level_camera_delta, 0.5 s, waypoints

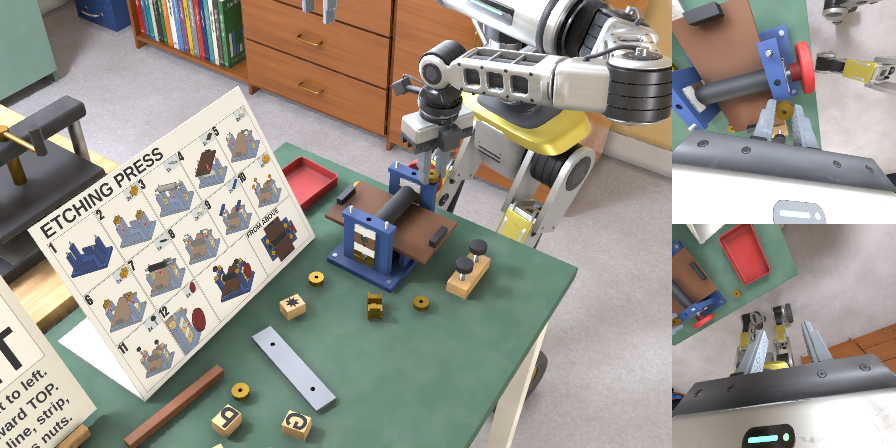R -30 619 1236, 1 100 0, -65 0 76, 48. L 165 790 982, 0 100 0, 88 0 47, 23. Base. Camera 1761, 0 68 73, 100 0 0

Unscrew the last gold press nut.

R500500500500500500500 L500500501500549500515 B500500500
